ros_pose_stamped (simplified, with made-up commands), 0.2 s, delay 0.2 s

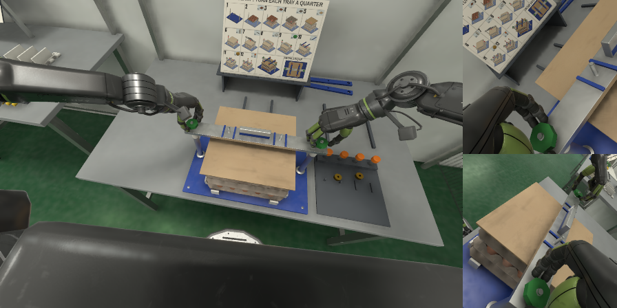R 431 -241 947, -1 0 -100, -1 100 0, 38, tips 15 20 124, 24 72 125, 6 74 125, -10 43 56, -22 42 51. L 467 177 948, -1 0 -100, -90 44 1, 37, tips 16 -21 124, 24 -72 125, 6 -74 125, -10 -43 56, -22 -42 51. Base. Camera 90 6 1413, 50 5 -86, 10 -99 0
right_pose: {position: {x: 0.4314, y: -0.2408, z: 0.9473}, orientation: {x: 0.004, y: -1.000, z: 0.000, w: 0.003}}
right_gripper: {position: 0.0378}
right_thumb: {thumb_x: 0.0147, thumb_y: 0.0200, thumb_z: 0.1244}
right_index: {index_x: 0.0240, index_y: 0.0720, index_z: 0.1251}
right_middle: {middle_x: 0.0060, middle_y: 0.0737, middle_z: 0.1250}
right_ring: {ring_x: -0.0104, ring_y: 0.0430, ring_z: 0.0561}
right_little: {little_x: -0.0219, little_y: 0.0419, little_z: 0.0509}
left_pose: {position: {x: 0.4670, y: 0.1765, z: 0.9475}, orientation: {x: 0.531, y: -0.847, z: -0.003, w: 0.002}}
left_gripper: {position: 0.0367}
left_thumb: {thumb_x: 0.0156, thumb_y: -0.0212, thumb_z: 0.1244}
left_index: {index_x: 0.0242, index_y: -0.0723, index_z: 0.1254}
left_middle: {middle_x: 0.0060, middle_y: -0.0736, middle_z: 0.1253}
left_ring: {ring_x: -0.0104, ring_y: -0.0426, ring_z: 0.0560}
left_little: {little_x: -0.0219, little_y: -0.0420, little_z: 0.0511}
base: {forward: 0.0000, left: 0.0000, turn_left: 0.000}

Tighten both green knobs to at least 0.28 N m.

right_pose: {position: {x: 0.4329, y: -0.2410, z: 0.9462}, orientation: {x: 0.403, y: -0.915, z: 0.001, w: 0.002}}
right_gripper: {position: 0.0435}
right_thumb: {thumb_x: 0.0143, thumb_y: 0.0166, thumb_z: 0.1244}
right_index: {index_x: 0.0241, index_y: 0.0749, index_z: 0.1251}
right_middle: {middle_x: 0.0059, middle_y: 0.0758, middle_z: 0.1251}
right_ring: {ring_x: -0.0103, ring_y: 0.0405, ring_z: 0.0626}
right_little: {little_x: -0.0214, little_y: 0.0390, little_z: 0.0557}
left_pose: {position: {x: 0.4694, y: 0.1776, z: 0.9480}, orientation: {x: 0.828, y: -0.560, z: 0.001, w: 0.003}}
left_gripper: {position: 0.0446}
left_thumb: {thumb_x: 0.0155, thumb_y: -0.0173, thumb_z: 0.1244}
left_index: {index_x: 0.0240, index_y: -0.0765, index_z: 0.1254}
left_middle: {middle_x: 0.0060, middle_y: -0.0763, middle_z: 0.1253}
left_ring: {ring_x: -0.0103, ring_y: -0.0412, ring_z: 0.0625}
left_little: {little_x: -0.0207, little_y: -0.0396, little_z: 0.0566}
